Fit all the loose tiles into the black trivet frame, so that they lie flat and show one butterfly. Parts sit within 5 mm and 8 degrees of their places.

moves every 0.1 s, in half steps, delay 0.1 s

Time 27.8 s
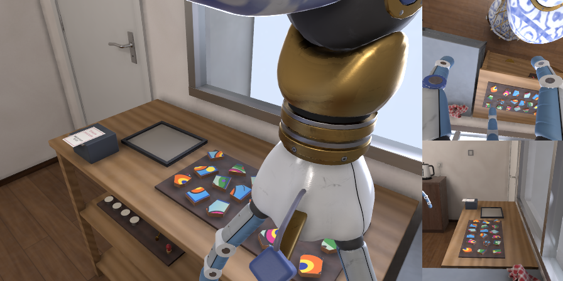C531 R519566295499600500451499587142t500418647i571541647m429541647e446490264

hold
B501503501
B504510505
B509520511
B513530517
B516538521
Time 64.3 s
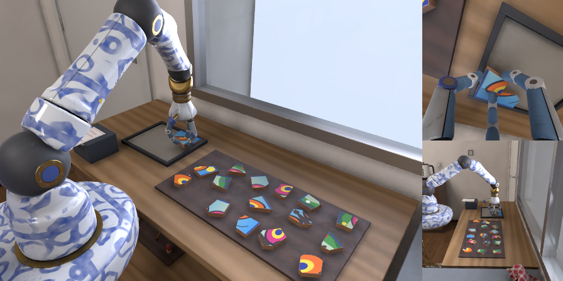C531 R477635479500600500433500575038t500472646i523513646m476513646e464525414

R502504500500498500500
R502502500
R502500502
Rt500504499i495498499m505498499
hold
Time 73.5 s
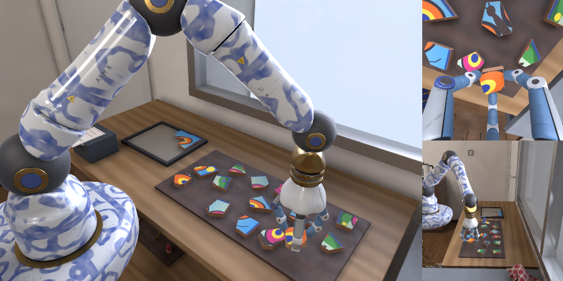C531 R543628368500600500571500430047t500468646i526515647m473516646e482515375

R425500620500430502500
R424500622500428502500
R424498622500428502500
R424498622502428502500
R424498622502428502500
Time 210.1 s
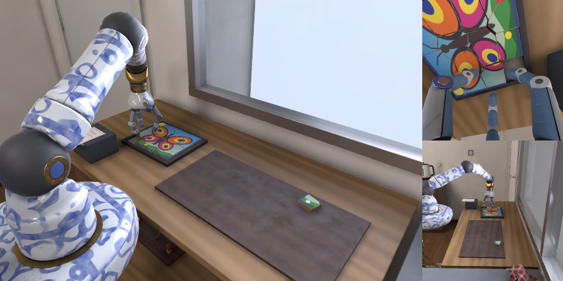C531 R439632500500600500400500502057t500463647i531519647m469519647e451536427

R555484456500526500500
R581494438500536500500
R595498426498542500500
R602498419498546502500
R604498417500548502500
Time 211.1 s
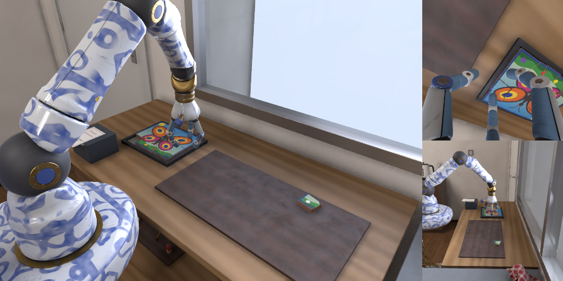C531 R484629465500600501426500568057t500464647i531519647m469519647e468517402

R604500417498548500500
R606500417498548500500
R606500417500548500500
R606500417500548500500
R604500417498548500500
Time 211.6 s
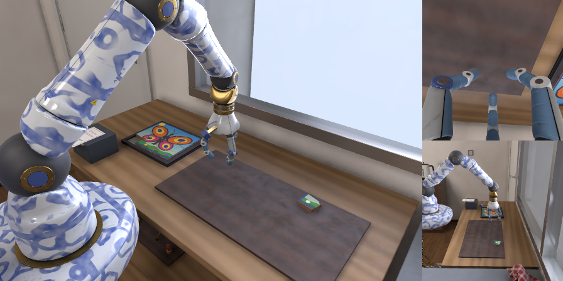C531 R512629442500600500463500593057t500464647i531519647m469519647e476516390

R604500417498546500500
R604500417500546498500
R604500417500548498500
R604500419498548498500
R599506420498546500500
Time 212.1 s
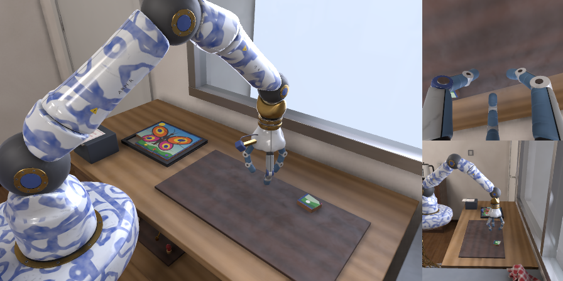C531 R540629420500600501507499600057t500464647i531519647m469519647e486521381

R593510425500542500500
R574514439500534498500
R553514458500524498500
R530512478500512498500
R512510490498506500500
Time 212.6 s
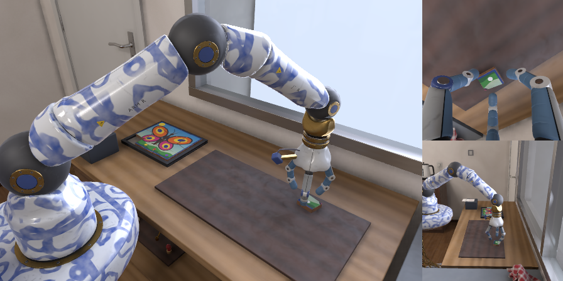C531 R562631403500600500540500592057t500464647i531519647m469519647e495531376

R503506496
R500502500500500498500
hold
hold
hold
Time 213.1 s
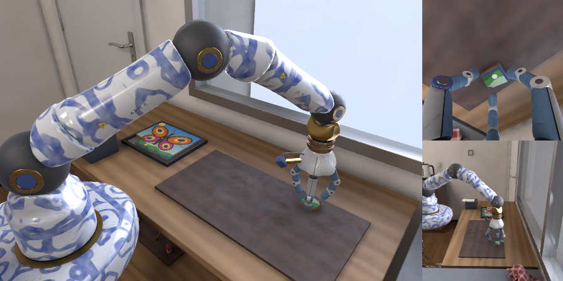C531 R564633402500600500542500591057t500464647i531519647m469519647e496533376

hold
R502504502
R503506505
R503508505
R502508502
R502508502
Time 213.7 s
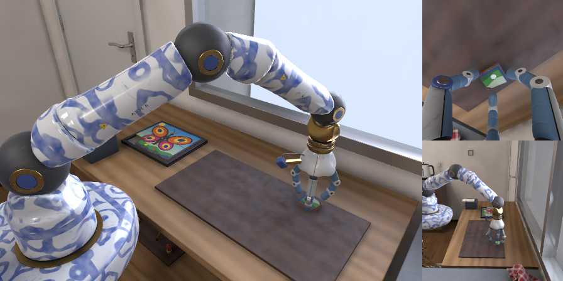C531 R564634402500600500542500591057t500464647i531519647m469519647e497534376

R502508502
R500508500
R500510500t500503500i497498500m502498500
R500510500t500505500i495497500m504497500
R500508500
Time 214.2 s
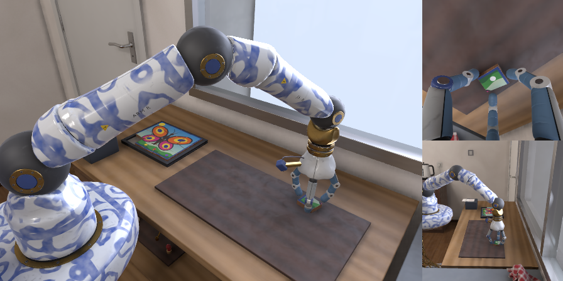C531 R564636402500600500542500591056t500464647i531518647m469518647e498536377

R498504500t500505500i495497500m504497500
Rt500505500m504498500
R500500500t500503499i495497498m504498499
Rt500503499i495497498m505497498
hold
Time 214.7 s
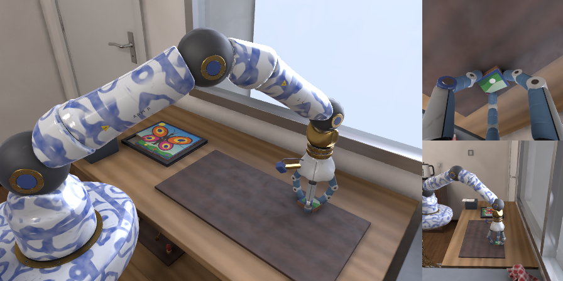C531 R564638403500600500542500591045t500470647i526515647m473516647e498536377

hold
R500488500m503498499
R500474500
R495462503
R487456508
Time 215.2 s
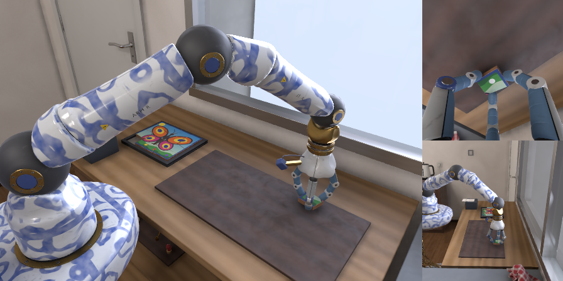C531 R564633403500600500542500591044t500469647i526515646m474515646e497534377

R464464525500498502500
R439480541500496502500
R414492557500496500500
R398496567500496500500
R389498574
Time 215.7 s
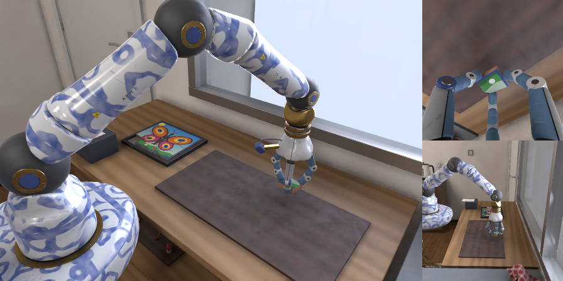C531 R546628415501600500540500592044t500469647i526515646m474515646e486522381

R387498576500496502500e451464529
R387498576500494502500
R387498574
R389498574500496502500
R389500576
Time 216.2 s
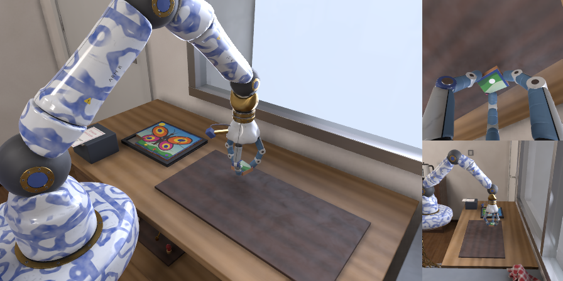C531 R519628433501600500537500593044t500469647i526515646m474515646e475514389

R389500574500496502500
R387500574502496500500
R387498574502496500500t500503499i497498499m503497499
R387498576500494502500
R387500576
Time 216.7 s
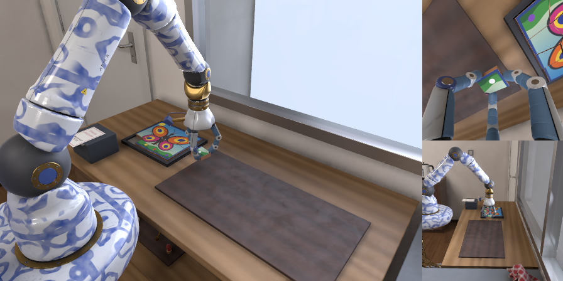C531 R489628453501600500534500594044t500469646i526515646m474515646e462511399

R389500574500496502500
R390498572502496500500
R389500574502496500500
R387500576500496500500
R389500574500496502500
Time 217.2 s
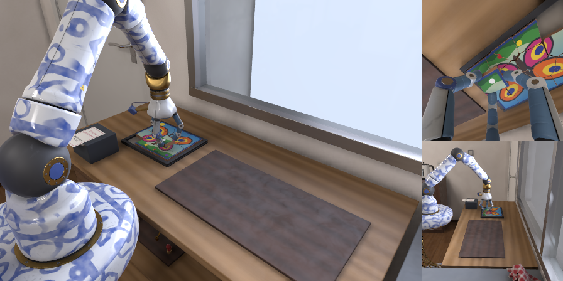C531 R458628473500600499530500595044t500469646i526515646m474515646e448513410

R392504570502496502500
R401510566502496500500
R421518552502496500500
R444522538
R471518520
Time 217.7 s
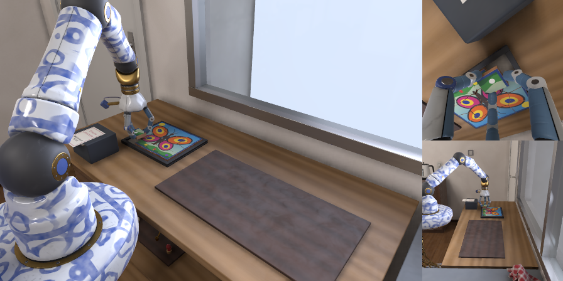C531 R432632490500600499527501596044t500469646i526515646m474515646e435524424

R487512508
R498506502
hold
hold
hold
hold
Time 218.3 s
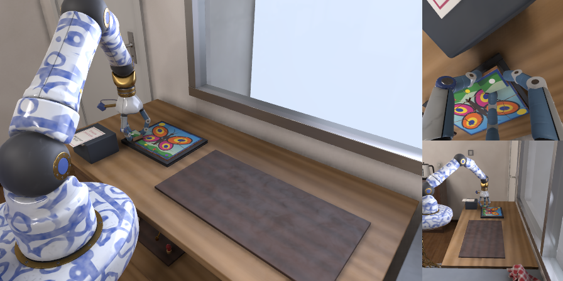C531 R430633492500600500526500596044t500469646i526515646m474515646e434525425

R500500500500498500500
R498504502500496500500
R498506502500496500500
R500508502
R500508500
R502504500
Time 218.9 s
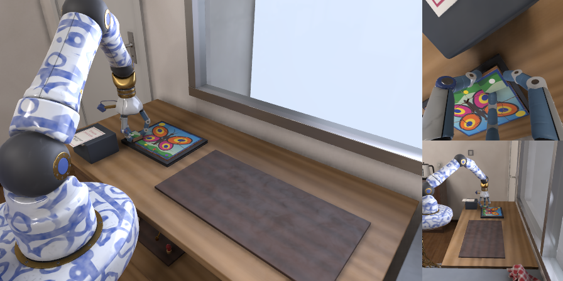C531 R430635492500600500524500597044t500469646i526515646m474515646e434526426

R502502500
hold
Rt500502499i499499499m502499499
Rt500499500i499500500m501500500
Ri501501500m499500500
Rt500498500i502501500m498501500
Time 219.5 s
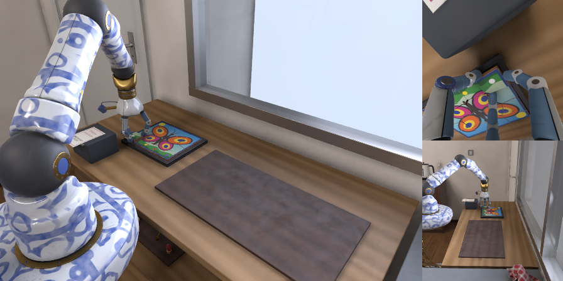C531 R430636492500600500524500597046t500468646i526515646m473515646e434527426

Rt500498500m498501500
Ri503501500
hold
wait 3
R500494500
R500488498t500503500i498499500m502499500
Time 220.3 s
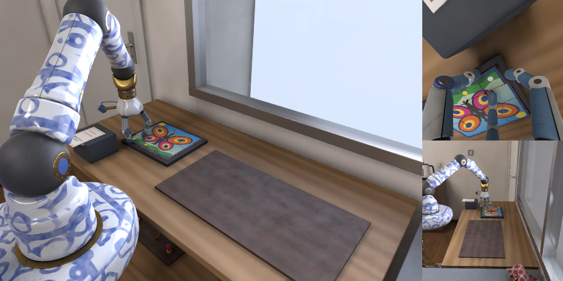C531 R430635492500600500524500597051t500466647i529517647m471516646e434527426

R505484493t500508500i493496500m507496500
R514484486t500512500i490494500m510494500
R531488470500502500500t500512500i490494500m510494500
R546496454t500512500i489494500m510494500
R550500451500504500500t500502499i497498499m503499499
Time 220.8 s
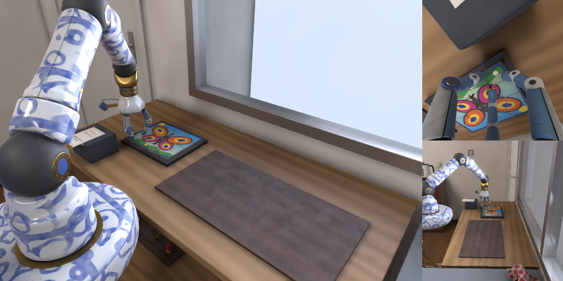C531 R433632489500600500525500597031t500477647i521512647m479512647e436523423

R545504456t500504499i494497498m505497498
R529506470t500503500i497498500m503498500
R514504486t500503499i497498499m503499499
Rt500502499i497498499m503498499
Rt500501501i499499501m501499501
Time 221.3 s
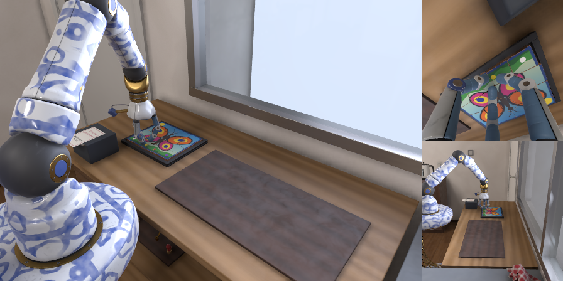C531 R443633479500600500527500596016t500485646i514508646m486508646e441518418

Rt500502500i498499500m502499500
R500500500i497499499m502499499
Rt500501500i499500500m501500500
Rt500499501i501501501m499501501
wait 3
R502504500
R502508500
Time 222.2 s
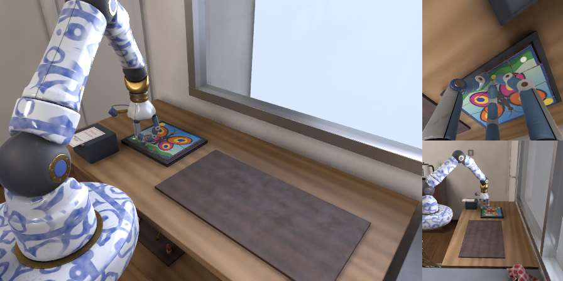C531 R443633479500600500527500596013t500485647i512507647m487507646e441518418

R502510500
R500508500
R500506500
R500504498
R500504498
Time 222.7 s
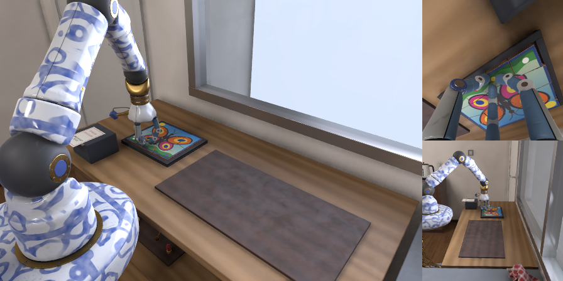C531 R443636480500600500527500596013t500486647i512507647m487507646e441520419

R500500500
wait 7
R500502500
hold
R500504500
hold
R498504502
hold
R498502502
Rt500498500i501500500
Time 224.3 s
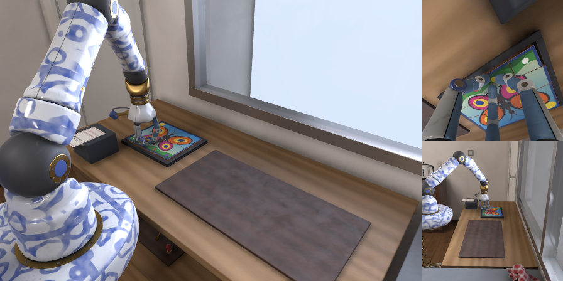C531 R443636480500600500527500596013t500486646i512507646m487507646e441520419

R498504502t500498500
Rt500498501
hold
R498502502t500502499i496498498m504498498
R496504501t500503499i495497498
Rt500500501i500500501m500500501
R498502502
